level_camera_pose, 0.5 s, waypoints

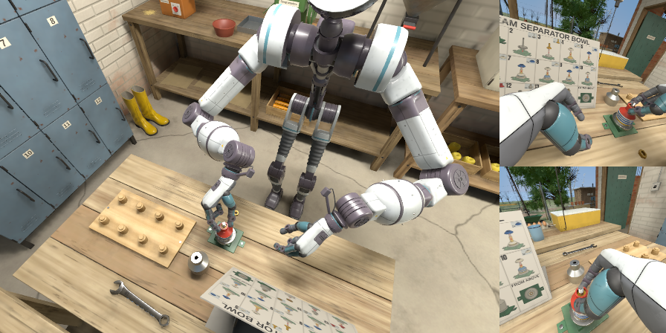R -75 799 355, 22 82 -53, -93 0 -38, 11, tips 22 36 153, 24 79 155, 9 56 79. L 125 806 309, -64 71 29, 41 0 91, 19, tips 21 -30 153, 22 -85 155, 9 -54 93. Base. Camera 899, 2 79 61, 100 -2 0
R481700339522582447407500462011t500500500i500500500m500500500 L531701327436571529541500591019t500500500i500500500m500500500 B500500500

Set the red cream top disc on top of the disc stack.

R481700339522582447407500462014t500498500i500501500m500499501 L531701327436571529541500591020
